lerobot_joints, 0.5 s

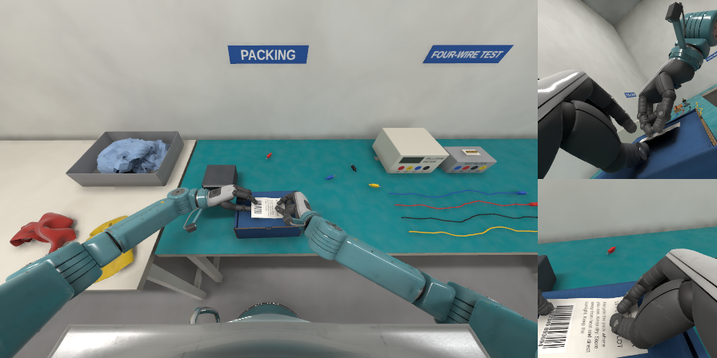R joints 21 30 -57 116 -13 -57 111, 445 -35 95, 30 65 -70, 92 -39 4, 0, tips 17 39 121, 17 58 123, 6 44 72. L joints 37 33 -56 71 -28 56 76, 442 57 109, -2 -82 -57, -21 56 -80, 8, tips 17 -29 124, 16 -62 125, 7 -43 74. Torso joints 343. Base. Head 0 50. Camera 132 0 614, 64 0 -77, 0 -100 0
{"right_j1.pos": 21.1, "right_j2.pos": 30.2, "right_j3.pos": -57.4, "right_j4.pos": 116.3, "right_j5.pos": -13.4, "right_j6.pos": -56.6, "right_j7.pos": 110.8, "right_grip.pos": 0, "right_thumb_x.pos": 17.1, "right_thumb_y.pos": 38.7, "right_thumb_z.pos": 121.5, "right_index_x.pos": 16.8, "right_index_y.pos": 57.6, "right_index_z.pos": 123.4, "right_middle_x.pos": 6.2, "right_middle_y.pos": 43.9, "right_middle_z.pos": 71.8, "left_j1.pos": 36.9, "left_j2.pos": 33.4, "left_j3.pos": -56.1, "left_j4.pos": 70.8, "left_j5.pos": -27.7, "left_j6.pos": 56.5, "left_j7.pos": 76.3, "left_grip.pos": 9, "left_thumb_x.pos": 16.5, "left_thumb_y.pos": -29.2, "left_thumb_z.pos": 124.2, "left_index_x.pos": 15.5, "left_index_y.pos": -61.6, "left_index_z.pos": 125.2, "left_middle_x.pos": 6.6, "left_middle_y.pos": -43.4, "left_middle_z.pos": 74.0, "t1.pos": 343.4, "forward.pos": 0.0, "left.pos": 0.0, "turn_left.pos": 0.0, "pan.pos": -0.1, "tilt.pos": 50.4}

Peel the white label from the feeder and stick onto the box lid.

{"right_j1.pos": 20.9, "right_j2.pos": 30.2, "right_j3.pos": -57.6, "right_j4.pos": 115.7, "right_j5.pos": -13.2, "right_j6.pos": -56.7, "right_j7.pos": 110.8, "right_grip.pos": 4, "right_thumb_x.pos": 15.9, "right_thumb_y.pos": 33.4, "right_thumb_z.pos": 123.2, "right_index_x.pos": 15.8, "right_index_y.pos": 60.8, "right_index_z.pos": 124.4, "right_middle_x.pos": 6.3, "right_middle_y.pos": 44.1, "right_middle_z.pos": 66.9, "left_j1.pos": 36.7, "left_j2.pos": 35.0, "left_j3.pos": -55.6, "left_j4.pos": 70.9, "left_j5.pos": -27.1, "left_j6.pos": 57.9, "left_j7.pos": 76.3, "left_grip.pos": 8, "left_thumb_x.pos": 14.8, "left_thumb_y.pos": -30.2, "left_thumb_z.pos": 124.4, "left_index_x.pos": 15.9, "left_index_y.pos": -60.9, "left_index_z.pos": 125.2, "left_middle_x.pos": 6.5, "left_middle_y.pos": -43.4, "left_middle_z.pos": 73.5, "t1.pos": 343.1, "forward.pos": -0.1, "left.pos": 0.0, "turn_left.pos": 0.0, "pan.pos": -0.1, "tilt.pos": 50.4}
